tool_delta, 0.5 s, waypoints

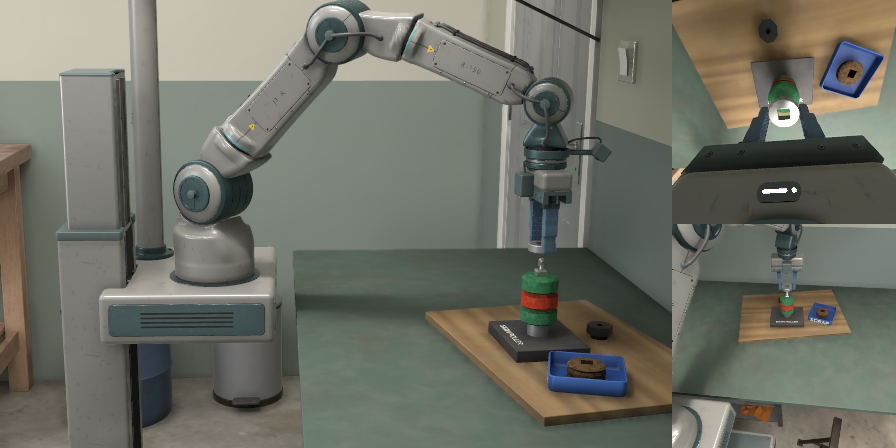R 329 362 1512, 0 100 0, 15 0 -99, 43. Base. Camera 549, 0 22 98, 100 0 0

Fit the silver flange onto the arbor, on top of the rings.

R500499511500500500495 B500500500
